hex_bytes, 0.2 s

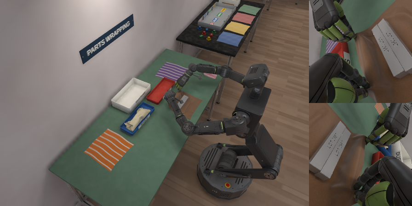R 209 1345 1432, -24 96 13, -62 -5 -78, 0, tips 15 44 122, 21 57 126, 4 51 124, -13 50 121, -28 52 109. L 112 1345 1286, -22 96 15, -43 5 -90, 0, tips 14 -42 125, 24 -52 126, 4 -46 125, -13 -47 122, -27 -49 109. Base. Camera 1407, -1 73 69, 100 1 0

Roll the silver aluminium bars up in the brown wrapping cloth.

8127FF7F57FD7EF7FCFFF7FD80F8008008008007FF7F28048008008007FF7F480080D8017F37FC7EE803FFF800800800800800800800800800800800800800800800800800800
